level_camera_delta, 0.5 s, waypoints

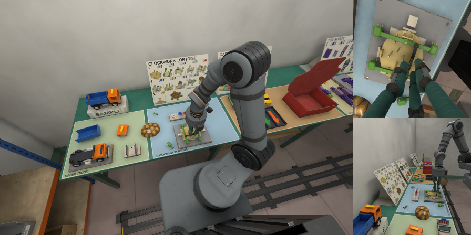R 93 700 390, 0 100 0, 96 0 -27, 18. Base. Head -13 54. Camera 767, 0 81 58, 100 0 0

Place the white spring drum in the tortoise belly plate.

R480443528500518500500 B500500500
